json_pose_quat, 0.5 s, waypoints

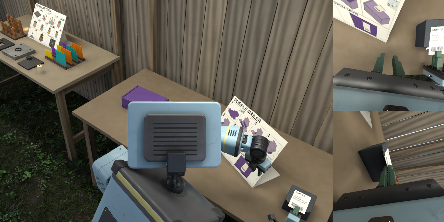R 683 -239 78, 96 27 -8, 8 1 100, 0. L 637 -23 173, 27 1 -96, 0 -100 -1, 24. Base. Camera -365 -495 1324, 52 58 -62, 77 -64 4
{"right": {"position": [0.683, -0.239, 0.078], "rotation": [0.404, 0.447, 0.584, 0.544], "gripper": 0.000}, "left": {"position": [0.637, -0.023, 0.173], "rotation": [0.004, -0.991, -0.001, -0.134], "gripper": 0.024}, "base": [0.000, 0.000, 0.000]}

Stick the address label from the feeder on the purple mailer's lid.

{"right": {"position": [0.675, -0.242, 0.108], "rotation": [0.398, 0.453, 0.589, 0.539], "gripper": 0.001}}
